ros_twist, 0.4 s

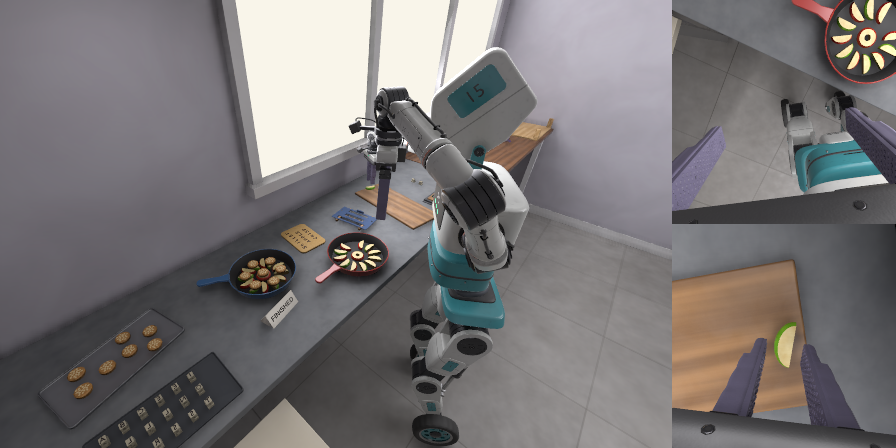R 400 -685 934, 0 0 -100, 48 -88 0, 37. L 326 164 1294, 0 0 -100, 0 -100 0, 128. Base. Camera 328 895 1718, 14 -81 -57, -99 -17 0

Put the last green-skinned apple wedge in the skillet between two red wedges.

right_twist: {linear: {x: 0.001, y: -0.001, z: -0.073}, angular: {x: 0.00, y: 0.00, z: 0.00}}
right_gripper: {position: 0.037}
left_twist: {linear: {x: 0.000, y: 0.000, z: 0.000}, angular: {x: 0.00, y: 0.00, z: 0.00}}
left_gripper: {position: 0.128}
cmd_vel: {linear: {x: 0.000, y: 0.000}, angular: {z: 0.000}}
